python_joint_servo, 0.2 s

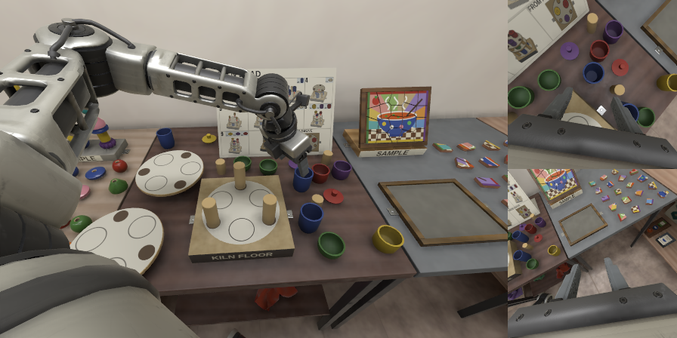R joints 148 104 -115 129 -88 83 12, 371 -367 292, 61 19 -77, 30 -95 0, 44. L joints 103 48 -110 109 -101 59 42, 497 166 134, 37 -16 -91, -40 -92 0, 71. Torso joints 372. Base. Head 32 43. Camera 111 44 471, 63 39 -68, 53 -85 0
right.servo_j([2.582, 1.822, -2.003, 2.255, -1.528, 1.456, 0.206])
right.gripper.move(0.044)
left.servo_j([1.795, 0.843, -1.922, 1.910, -1.767, 1.022, 0.733])
left.gripper.move(0.071)
torso.move(0.372)
base.move(0.000, 0.000, 0.000)
head.move(0.555, 0.742)

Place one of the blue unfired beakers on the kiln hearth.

right.servo_j([2.578, 1.830, -2.008, 2.260, -1.534, 1.450, 0.203])
left.servo_j([1.732, 0.704, -1.923, 1.723, -1.757, 1.000, 0.744])
torso.move(0.375)
head.move(0.556, 0.739)
